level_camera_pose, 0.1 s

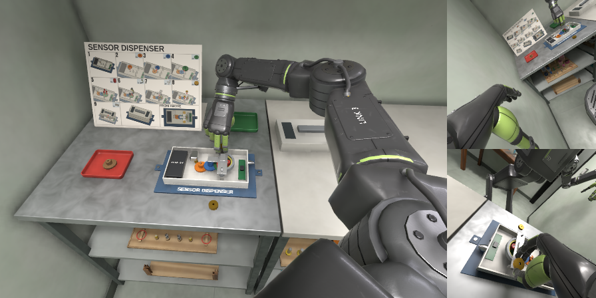R 2 470 485, -1 100 1, -28 1 -96, 19, tips 15 30 124, 25 64 126, 7 65 125, -10 41 59, -21 40 54. L -480 269 -124, 0 100 0, 7 0 -100, 96, tips 15 12 123, 21 -106 124, 4 -106 125, -13 -107 122, -28 -104 102. Base. Head -36 45. Camera 1344, 0 71 70, 100 0 0
R501617371499600501472501404019t500500500i500500500m500500500r500500500l500500500 L380567219500600500507500400096t500500500i500500500m500500500r500500500l500500500 B500500500 E500500

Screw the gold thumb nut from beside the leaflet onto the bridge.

R501617371499600501434501425004t501509498i498493498m499494498r500501498l500501498 E501500
